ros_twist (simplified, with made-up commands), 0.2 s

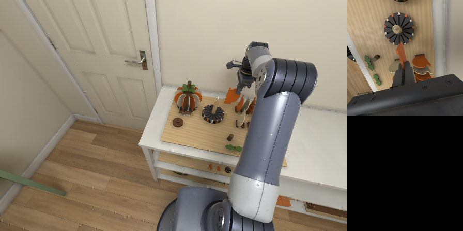R 659 -34 1049, 1 0 -100, 100 7 1, 3. Base. Camera 15 170 1588, 60 14 -79, 22 -97 0

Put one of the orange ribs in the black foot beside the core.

twist: {linear: {x: 0.112, y: 0.078, z: -0.035}, angular: {x: 0.00, y: 0.01, z: 1.61}}
gripper: {position: 0.000}
cmd_vel: {linear: {x: 0.000, y: 0.000}, angular: {z: 0.00}}
